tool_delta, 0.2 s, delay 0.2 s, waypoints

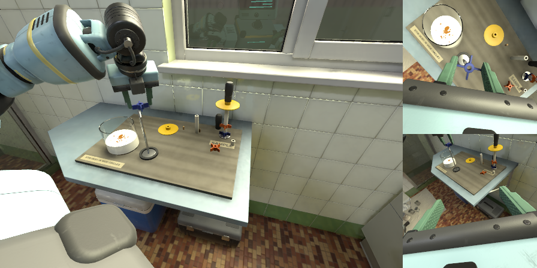R 230 145 91, -53 39 75, 80 -5 60, 110. L -185 212 468, -17 90 39, 91 0 41, 47. Base. Camera 433, 0 58 82, 100 0 0

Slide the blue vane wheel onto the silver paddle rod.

L503494506500503500497 B500500500
